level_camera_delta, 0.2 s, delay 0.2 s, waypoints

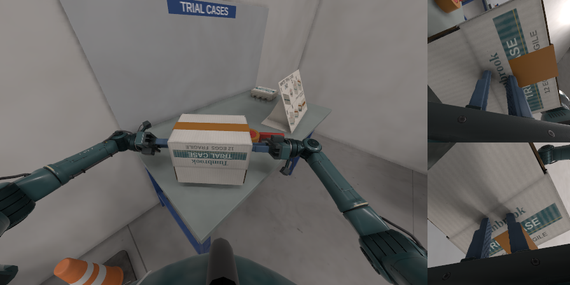R 127 330 396, -100 0 6, -6 -38 -92, 24. L -143 331 414, 100 1 -5, -2 -82 -57, 24. Base. Camera 478, 0 62 79, 100 0 0

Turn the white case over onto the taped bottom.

R501490490471500502500 L508491490470500502501 B500500500
